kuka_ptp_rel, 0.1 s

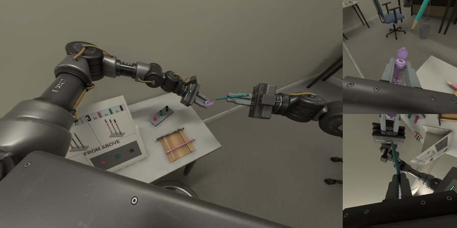R joints 68 59 -70 121 -16 26 40, 463 -113 266, 4 100 -7, -79 -2 -61, 7. L joints 93 25 -112 97 -7 17 -122, 546 -52 137, 0 -89 -45, -92 18 -36, 23. Torso joints 610. Base. Head 14 52. Camera 123 18 549, 60 15 -78, 25 -97 0

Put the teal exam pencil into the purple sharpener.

R: PTP_REL {A1 -1.59, A2 -1.24, A3 0.01, A4 -1.92, A5 1.18, A6 0.53, A7 2.10}
R: GRIP(0.0)
L: GRIP(0.0)
